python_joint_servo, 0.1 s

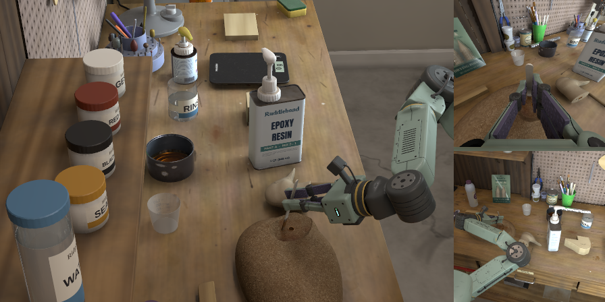R joints 58 108 -76 128 -129 106 99, 753 -66 1047, 72 -53 -45, -59 -80 0, 8. Torso joints 611. Base. Camera 952 1031 1980, -5 -80 -59, -100 7 0
arm.servo_j([1.010, 1.886, -1.329, 2.233, -2.252, 1.853, 1.733])
arm.gripper.move(0.008)
torso.move(0.611)
base.move(0.000, 0.000, 0.000)

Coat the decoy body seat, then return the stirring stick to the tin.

arm.servo_j([1.021, 1.886, -1.312, 2.270, -2.236, 1.876, 1.749])
arm.gripper.move(0.000)
